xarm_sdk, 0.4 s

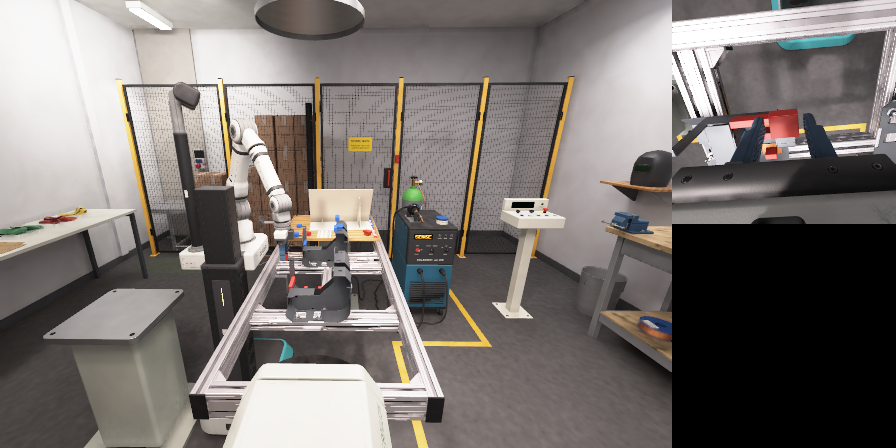R -219 -293 164, 1 0 -100, 100 1 1, 44. Base. Camera -1298 -544 638, 95 3 -30, 3 -100 0
arm.set_servo_cartesian([-219.1, -293.4, 163.7, 179.4, 0.2, 90.4])
arm.set_gripper_position(338)
base.move(0.0, 0.0, 0.0)

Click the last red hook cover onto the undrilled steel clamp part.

arm.set_servo_cartesian([-207.0, -291.6, 189.8, 180.3, 0.4, 90.4])
base.move(-0.1, 0.0, 0.0)
